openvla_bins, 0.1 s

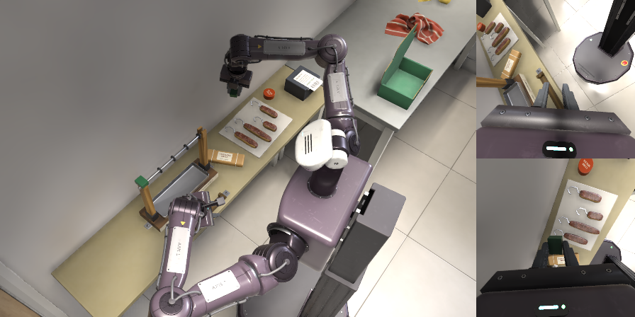R -15 -258 1610, -8 42 90, 97 26 -3, 28. L -79 174 1424, 36 12 93, 18 97 -19, 26. Base. Camera 2230, 2 -56 -83

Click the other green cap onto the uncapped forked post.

122 132 116 129 121 116 0 128 128 128 128 128 128 61 128 128 128
